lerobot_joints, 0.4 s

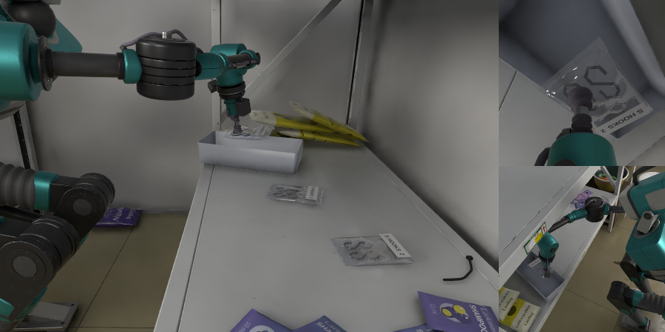R joints 134 -16 -88 50 -100 79 -71, 541 216 514, 16 15 -98, 65 72 22, 0. Torso joints 15. Camera 550 -666 759, 2 93 -36, 100 -1 3
{"j1.pos": 134.0, "j2.pos": -16.5, "j3.pos": -87.6, "j4.pos": 49.9, "j5.pos": -100.2, "j6.pos": 78.8, "j7.pos": -71.0, "grip.pos": 0, "t1.pos": 14.7}

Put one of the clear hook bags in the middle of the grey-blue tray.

{"j1.pos": 133.9, "j2.pos": -18.9, "j3.pos": -87.5, "j4.pos": 46.7, "j5.pos": -100.2, "j6.pos": 78.7, "j7.pos": -71.8, "grip.pos": 0, "t1.pos": 14.7}
